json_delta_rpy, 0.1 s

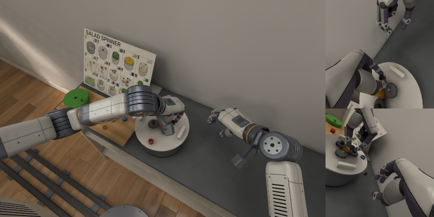R 580 -207 198, 17 30 -94, 47 81 35, 27, tips 15 26 124, 24 68 126, 6 68 125, -9 40 66, -21 39 60. L 529 -64 193, 0 0 -100, -91 42 0, 4, tips 15 -33 124, 16 -58 125, 6 -45 63, -10 -43 56, -22 -42 51. Base. Camera 241 -194 753, 47 29 -83, 49 -87 -2

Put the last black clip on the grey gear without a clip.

{"right": {"grip": 0.27}, "left": {"position": {"x": -2.4, "y": 5.0, "z": -5.0}, "rotation": {"roll": 0.0, "pitch": 0.3, "yaw": 0.0}, "grip": 0.00}}
